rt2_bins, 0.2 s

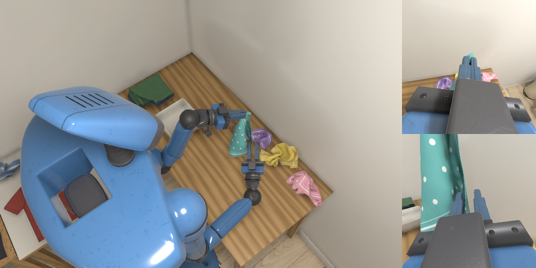R 551 -22 1055, 63 74 23, 72 -67 17, 21. L 527 41 1253, 90 -36 -26, -37 -93 0, 2. Base. Camera -26 -515 2378, 28 44 -85, 80 -60 -5

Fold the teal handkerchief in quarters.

0 128 128 128 128 128 128 255 128 128 128 128 128 128 247 128 128 128
